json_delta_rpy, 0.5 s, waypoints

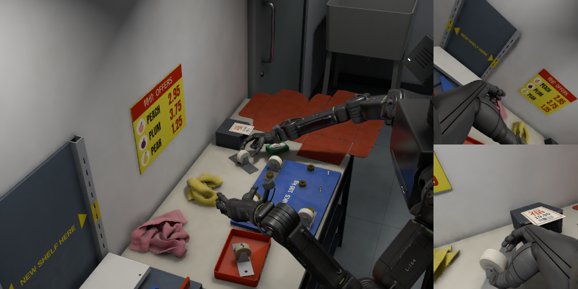R 562 -536 53, 63 53 -58, 64 -77 0, 48, tips 13 8 105, 20 69 106, 5 70 105, -9 34 55, -18 33 50. L 576 124 383, 6 -97 -23, -97 -11 22, 81, tips 13 10 103, 18 -89 104, 3 -89 105, -11 -90 102, -24 -88 86. Base. Camera 523 1166 1249, 8 -82 -56, -100 -7 -4

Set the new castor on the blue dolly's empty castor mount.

{"right": {"position": {"x": 18.8, "y": 16.4, "z": -24.5}, "rotation": {"roll": -0.1, "pitch": 0.0, "yaw": -0.1}, "grip": 0.61, "thumb": {"thumb_x": 0.1, "thumb_y": -0.7, "thumb_z": 0.0}, "index": {"index_x": 0.0, "index_y": 0.2, "index_z": 0.0}, "ring": {"ring_x": -0.1, "ring_y": 0.1, "ring_z": -0.5}, "little": {"little_x": 0.6, "little_y": 0.3, "little_z": -0.3}}, "left": {"position": {"x": -0.3, "y": 0.0, "z": 0.1}, "rotation": {"roll": -0.1, "pitch": -0.1, "yaw": 0.0}}, "base": {"forward": 0.0, "left": 0.2, "turn_left": 0.0}}
